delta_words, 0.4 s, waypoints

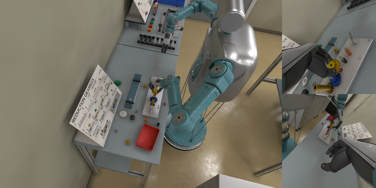R 244 1041 1137, 0 100 0, -40 0 -92, 34, tips 15 22 124, 21 72 126, 4 71 125. L 158 1089 786, 0 100 2, 81 1 -59, 26, tips 15 -25 124, 21 -67 126, 4 -65 125. Base. Camera 1180, 4 82 56, 100 -5 0

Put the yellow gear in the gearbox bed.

Rt500500500i500500500m500500500 L down 25 close 15t501492499i499506498m500501500
